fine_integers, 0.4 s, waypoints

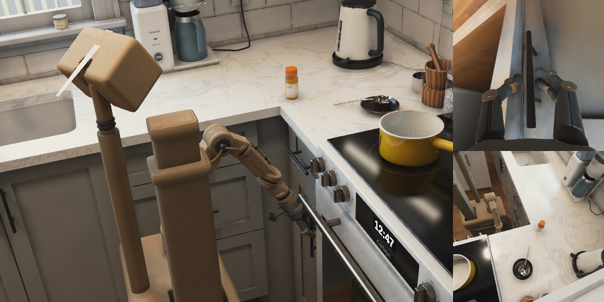R 23 -396 612, -24 -48 -84, 90 -43 -1, 17, tips 0 -16 122, 10 16 123, -10 16 123. Camera -1335 148 1745, 85 -19 -50, -27 -96 -9
2305,-39645,61186,23393,14751,-6844,1744,0,-1576,12209,967,1608,12265,-967,1609,12265

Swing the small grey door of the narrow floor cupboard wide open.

2125,-40211,61133,23355,14738,-6871,448,0,-776,12210,967,992,12269,-967,987,12268
